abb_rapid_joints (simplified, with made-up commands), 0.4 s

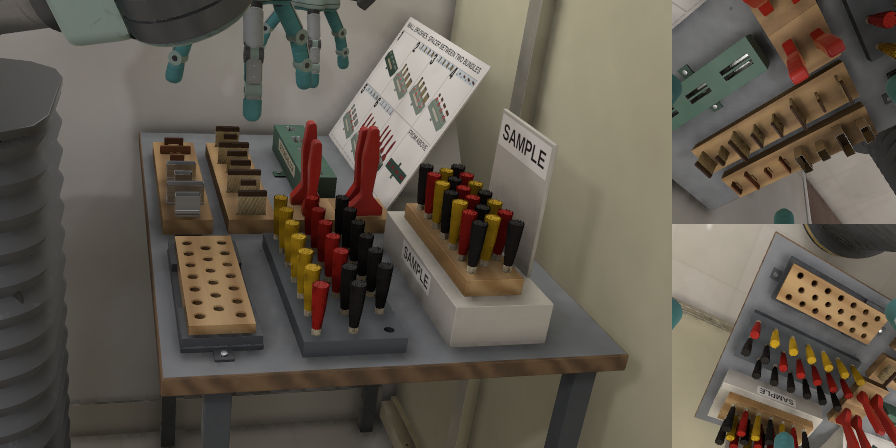R joints 106 36 -77 110 -119 134 119, 426 -160 326, 0 1 -100, 0 100 1, 142, tips 0 -82 147, 71 41 147, -71 41 147. L joints 106 39 -98 81 -116 115 -87, 566 261 250, 0 1 -100, 0 -100 -1, 142, tips 0 82 147, 71 -41 147, -71 -41 147. Torso joints 322. Base. Camera 328 -1032 557, 22 89 -40, 98 -19 10
T_ROB_R: MoveAbsJ [106.2,35.8,-77.4,109.9,-119.1,133.8,118.9], v10, fine, tool0;
T_ROB_R: g_MoveTo 142.1;
T_ROB_R: Set_thumb [0.0,-81.8,146.7];
T_ROB_R: Set_index [70.7,40.8,146.8];
T_ROB_R: Set_middle [-70.7,40.8,146.8];
T_ROB_L: MoveAbsJ [105.8,39.4,-98.5,80.6,-116.3,114.6,-87.3], v10, fine, tool0;
T_ROB_L: g_MoveTo 142.1;
T_ROB_L: Set_thumb [0.0,82.0,146.6];
T_ROB_L: Set_index [71.1,-41.0,146.5];
T_ROB_L: Set_middle [-71.1,-41.0,146.5];
Set_torso [322.0];
Set_base [0.0,0.0,0.0];

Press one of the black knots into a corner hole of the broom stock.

T_ROB_R: MoveAbsJ [106.2,36.7,-77.3,110.3,-119.0,133.7,118.4], v300, fine, tool0;
T_ROB_L: MoveAbsJ [105.9,38.9,-98.4,80.8,-116.4,114.8,-86.6], v400, fine, tool0;
Set_base [-1.7,34.2,7.4];
